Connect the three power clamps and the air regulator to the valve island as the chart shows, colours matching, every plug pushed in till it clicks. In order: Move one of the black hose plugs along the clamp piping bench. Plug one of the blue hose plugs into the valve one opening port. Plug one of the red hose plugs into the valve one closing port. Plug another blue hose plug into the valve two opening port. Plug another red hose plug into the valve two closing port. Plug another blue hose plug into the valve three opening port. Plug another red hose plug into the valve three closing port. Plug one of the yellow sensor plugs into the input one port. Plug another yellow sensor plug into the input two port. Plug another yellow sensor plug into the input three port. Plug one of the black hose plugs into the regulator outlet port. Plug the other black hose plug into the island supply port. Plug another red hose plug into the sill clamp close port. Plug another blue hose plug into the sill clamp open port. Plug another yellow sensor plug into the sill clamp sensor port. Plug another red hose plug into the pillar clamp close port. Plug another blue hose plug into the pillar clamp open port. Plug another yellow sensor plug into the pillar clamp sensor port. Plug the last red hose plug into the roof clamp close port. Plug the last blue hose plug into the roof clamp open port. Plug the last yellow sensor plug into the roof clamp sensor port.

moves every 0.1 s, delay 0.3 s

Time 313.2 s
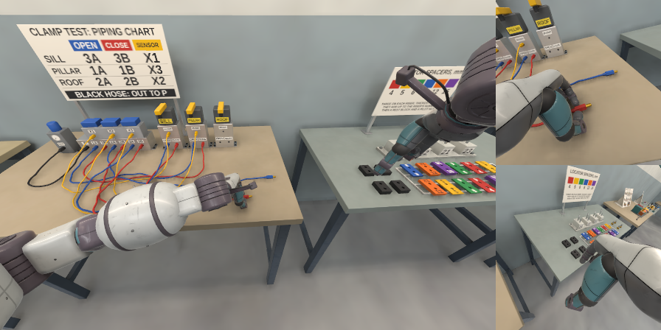C540 R589570335482598513583507555060t522503653i521613654m509554592e668538247 L494634359533594510521503402004t525461633i527427636m508446592e374600285 E496540

Lt499498499i500503498m500500498
L499498502m500500497
L499490504500499500500t500497499i501504498m500500496
L498481511499495500500m500500496
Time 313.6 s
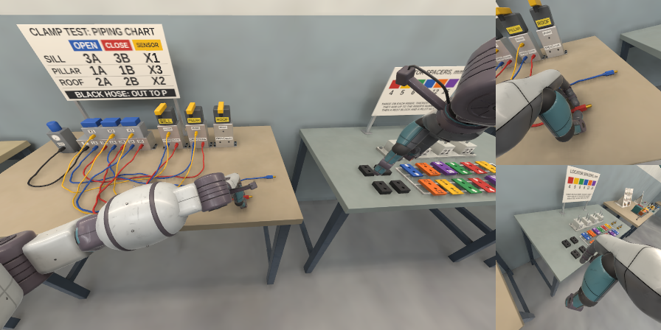C540 R589570335482598513583507555060t522503653i521613654m509554592e668538247 L494634359533594510521503402003t525460633i527428636m508446592e374600285 E496540

L497477519498488499500t500496499i500503499m500500496
L496479526498483500500t500496499m500500496e519494521
L495483529498481500500t500495499i500504499m500500496e522495522
L495487529498481500500i501505498m500500496e524497521
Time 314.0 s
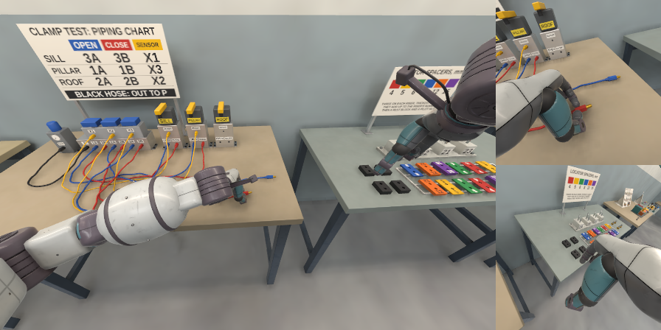C540 R589570335482598513583507555060t522503653i521613654m509554592e668538246 L493629362533594511526502403001t525459632i527430635m508446588e375599286 E496540

L494491529498481500500t500494498i501506497m500500497e525499519
L494493528498480500500t501494498i502507497m500499497e526499519
L495494527498480500500t501493497i502508496e527499518
L495495526498480500500t501492497m500499498e527498518
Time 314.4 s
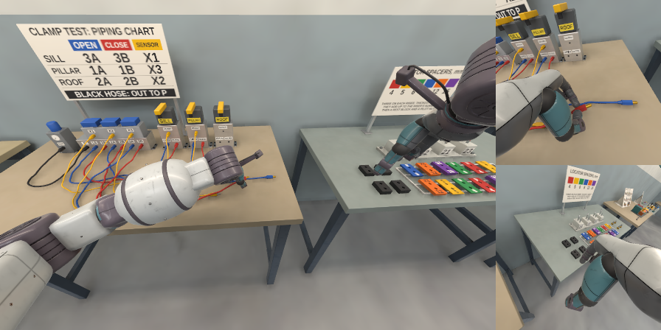C540 R589570335483598513583507555060t522503653i521613654m509554592e668537246 L490623374531594516550499413000t525458633i527430636m508446583e383598294 E496540

L495494526498480501500i501509496
L494496526497481501500
L494496526498481500500
L493497526498480500500
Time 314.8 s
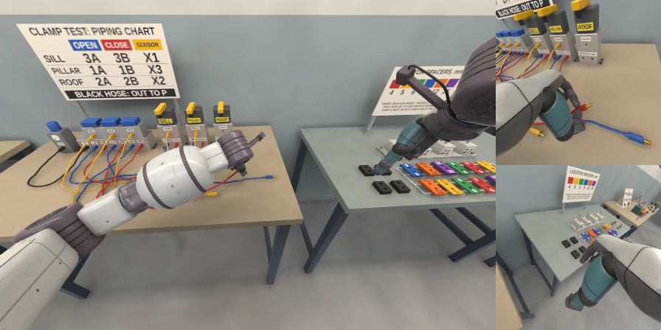C540 R589570335483598513583507555060t522503653i521613654m509554592e668537246 L488620385527594521572495431000t525458633i528430636m508445580e393597301 E496540

L493497525498480500500
L491497525498480500500e526492514
L489497525498481500500e523488514
L486499525498481500500e518481515
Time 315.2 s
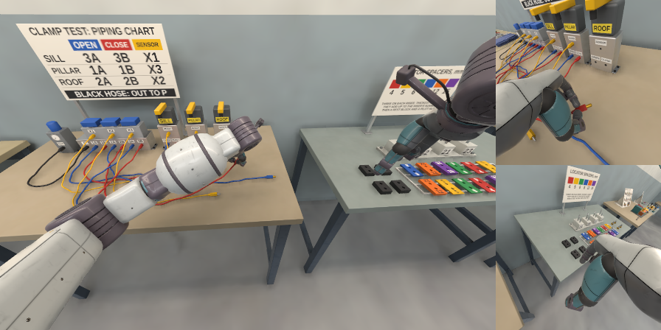C540 R589570335483598513583507555060t522503653i521613654m509554592e668537246 L485619396521595523588492453000t525458633i528431637m508445579e405596307 E496540

L484503524498481500500e513475516
L484509525498480500500e515477515
L486514527498480500500e522483514
L490517530498484500500e526482514
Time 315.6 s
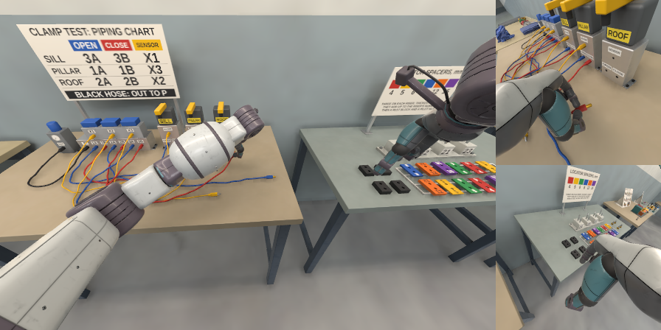C540 R589570335483598513583507555060t522503653i521613654m509554592e668538246 L480619406515596525597490479000t525458633i528431637m508445579e414592313 E496540

L494515534499490500500e527481514
L496510533500495500500e526484511
L498506525e521491508
L499501516e512495504
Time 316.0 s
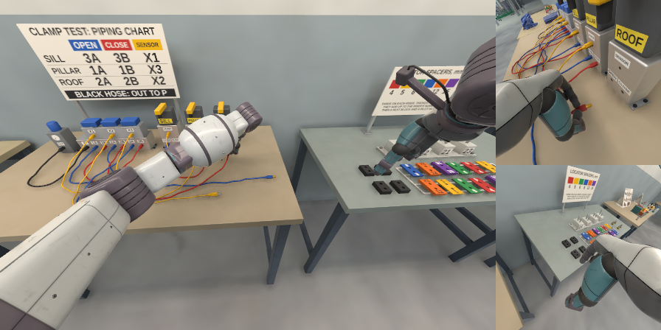C540 R589570335483598513583507555060t522503653i521613654m509554592e668538246 L475624417509596525599489505000t525458633i528431637m508445579e422584319 E496540

L500500507501500500500e505498502
Lt502493497i501507495m500500499
Lt501496499i500505497
Lt501497499
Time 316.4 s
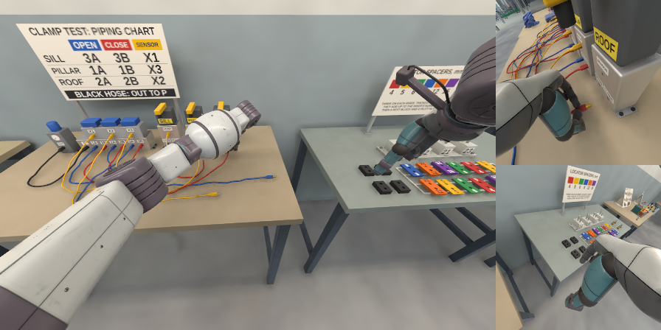C540 R589570335483598513583507555060t522503653i521613654m509554592e668537246 L474626427509597524599489508000t525458633i528431637m508445579e431578322 E496540

Li501504498m500500501
hold
Lm500500502
hold
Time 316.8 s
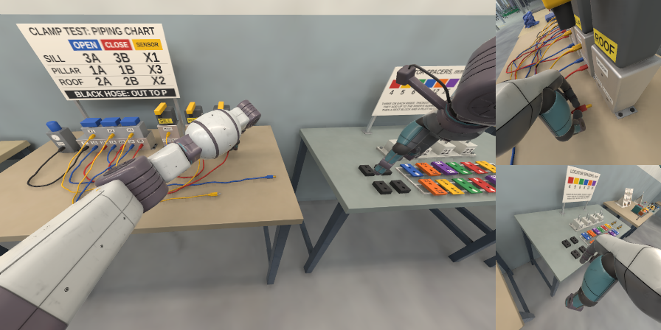C540 R589570335482598513583507555060t522503653i521613654m509554592e668537246 L474626427509596525599489508000t525458633i527431636m508445579e431578322 E496540

hold
hold
hold
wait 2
L501500506
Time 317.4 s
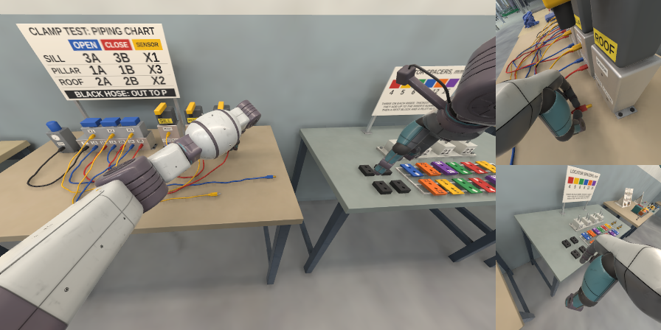C540 R589570335482598513583507555060t522503653i521613654m509554592e668537246 L474626427509596525599489508000t525458633i527431636m508445581e431578322 E496540

L501499512500499501500
L501498518
L500499519t501495498i500505497
L499499517i501506497m500500499
L499500512t501494497i501506496
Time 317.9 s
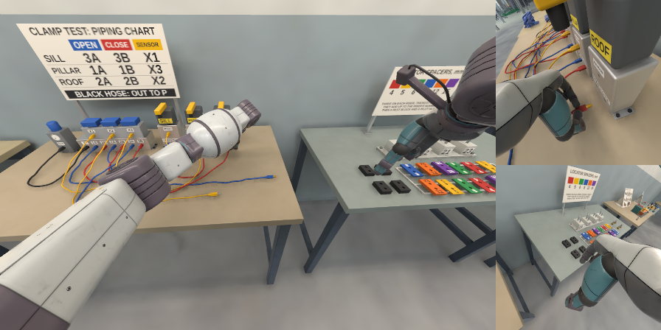C540 R589570335483598513583507555060t522503653i521613654m509554592e668537246 L474626429508597525599489508000t525458633i527430636m508445581e434577323 E496540

L499499510t502493497i502507496m500500498
L499499508501499500500t501494497i501506496
L500499506t501496499i501504498
hold
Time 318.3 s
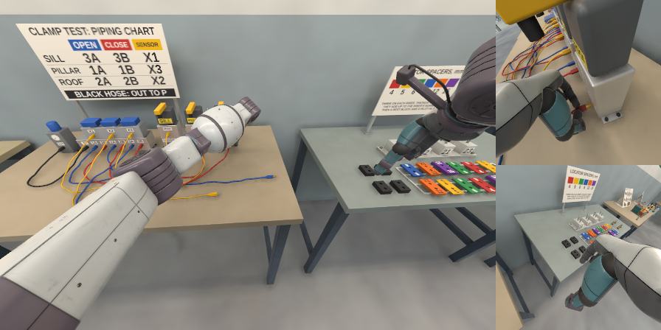C540 R589570335483598513583507555060t522503653i521613654m509554592e668537246 L474626436508597524599490508000t525458633i527431636m508445580e442573325 E496540

Lt502495498i501506497
hold
Lt502494497i501507496
Lt502493497i501508496
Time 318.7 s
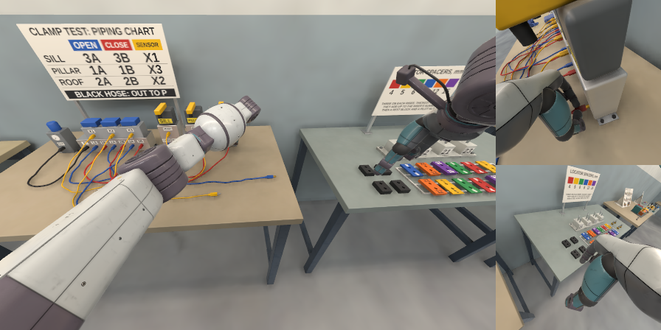C540 R589570335482598513583507555060t522503653i521613654m509554592e668537246 L474626438508596525599490509000t525458633i527430636m508445579e444572325 E496540

L499501501t502490496i502510494m500500501
L499501504t503484492i503516490
L499500506t503481490i504519488
L499500507t504480490
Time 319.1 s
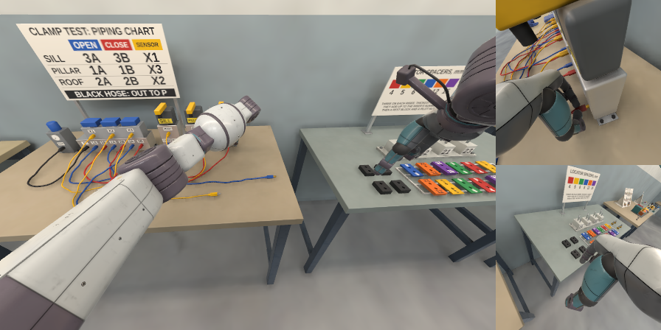C540 R589570335482598513583507555060t522503653i521613654m509554592e668537246 L474626438508596525599490509000t525458633i527430636m508445579e444572325 E496540

L500499508i502520487m500500499
L499500508
L499500507
L498500506
